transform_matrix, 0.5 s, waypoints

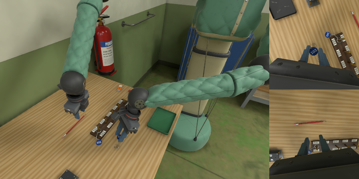R 861 -557 123, -10 -20 -98, -99 -10 12, 34. L 871 -342 80, 34 -27 -90, -65 -76 -2, 29. Camera 1190 -146 640, -72 -30 -62, -40 92 2
right matrix: 0.119 -0.988 -0.101 0.861 -0.975 -0.097 -0.198 -0.557 0.185 0.122 -0.975 0.123; gripper: 0.034
left matrix: 0.681 -0.650 0.337 0.871 -0.592 -0.760 -0.268 -0.342 0.431 -0.017 -0.902 0.080; gripper: 0.029

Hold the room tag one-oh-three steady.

right matrix: 0.119 -0.988 -0.101 0.861 -0.976 -0.097 -0.197 -0.557 0.185 0.122 -0.975 0.123
left matrix: 0.490 -0.744 0.454 0.872 -0.625 -0.663 -0.412 -0.387 0.608 -0.082 -0.790 0.144; gripper: 0.025
